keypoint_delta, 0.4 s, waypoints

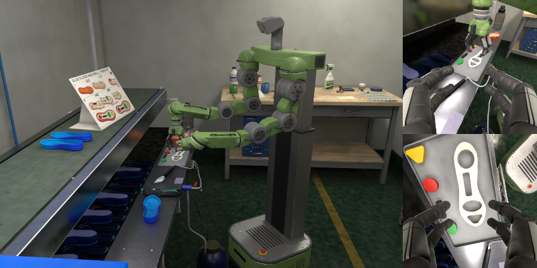R -161 798 2030, 0 100 0, 94 0 -34, 65, tips 19 -41 146, 18 40 147, -18 40 147, -18 -40 147. L -100 687 1769, -33 44 84, 93 0 36, 55, tips 19 36 147, 18 -36 147, -18 -36 146, -18 36 147. Base. Camera 869, 0 33 94, 100 1 0

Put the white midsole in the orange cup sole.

R498536480488501495510501507t500496500i500505500m500505500r500496500 L500500500495500498504500501i500500500m500501500r500500500 B500500500
